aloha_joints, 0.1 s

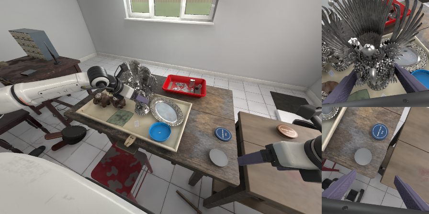R joints 111 62 -109 134 -95 75 -123, 391 -214 166, 25 6 -97, 26 -97 0, 106. L joints 59 75 -63 114 -117 54 -150, 549 328 149, 62 -15 -77, -24 -97 0, 96. Torso joints 372. Camera 147 32 545, 67 27 -69, 38 -92 0
[1.022, 1.301, -1.102, 1.994, -2.048, 0.947, -2.617, 0.75, 1.944, 1.074, -1.903, 2.333, -1.666, 1.306, -2.142, 0.83, 0.372]

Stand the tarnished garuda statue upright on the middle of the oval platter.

[1.037, 1.220, -1.100, 1.975, -2.102, 0.988, -2.569, 0.67, 1.943, 1.077, -1.904, 2.335, -1.667, 1.305, -2.142, 0.83, 0.372]
